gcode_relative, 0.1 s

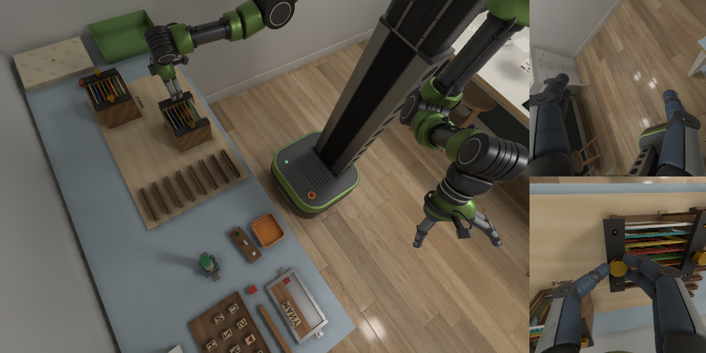R 661 -333 154, 0 15 -99, -3 99 15, 16, tips 0 -18 145, 12 15 146, -12 14 146. L 336 534 350, -18 68 -71, 67 -45 -59, 126, tips 0 75 145, 12 -74 147, -12 -74 147. Base. Camera 812 357 917, -30 -30 -91, -83 55 9

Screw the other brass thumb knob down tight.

T1 G91 G1 X-0.9 Y0.4 Z0.0 A0.0 B0.0 C-12.4 S1.3
